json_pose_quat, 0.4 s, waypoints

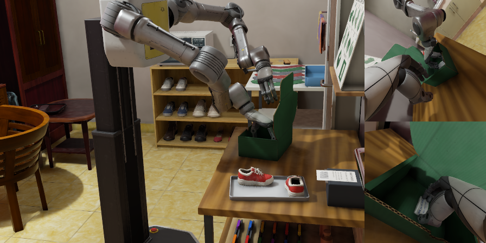R 557 44 22, 3 -6 -100, 100 -5 3, 43, tips 14 21 134, 24 81 135, 7 80 134, -11 80 131. L 531 237 154, 38 -13 -92, -18 96 -21, 40, tips 14 -22 134, 25 -79 135, 6 -78 135, -12 -79 131. Base. Camera 1005 -1644 673, -41 86 -30, 91 42 -5
{"right": {"position": [0.557, 0.044, 0.022], "rotation": [0.030, 0.724, 0.689, -0.009], "gripper": 0.043, "thumb": [0.014, 0.021, 0.134], "index": [0.024, 0.081, 0.135], "middle": [0.007, 0.080, 0.134], "ring": [-0.011, 0.080, 0.131]}, "left": {"position": [0.531, 0.237, 0.154], "rotation": [0.185, -0.107, 0.973, -0.088], "gripper": 0.040, "thumb": [0.014, -0.022, 0.134], "index": [0.025, -0.079, 0.135], "middle": [0.006, -0.078, 0.135], "ring": [-0.012, -0.079, 0.131]}, "base": [0.000, 0.000, 0.000]}

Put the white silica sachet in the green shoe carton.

{"right": {"position": [0.558, 0.043, 0.019], "rotation": [0.029, 0.724, 0.689, -0.010], "gripper": 0.052, "thumb": [0.013, 0.017, 0.135], "index": [0.025, 0.086, 0.136], "middle": [0.007, 0.085, 0.136], "ring": [-0.011, 0.081, 0.131]}, "left": {"index": [0.024, -0.079, 0.135], "middle": [0.006, -0.078, 0.136]}}
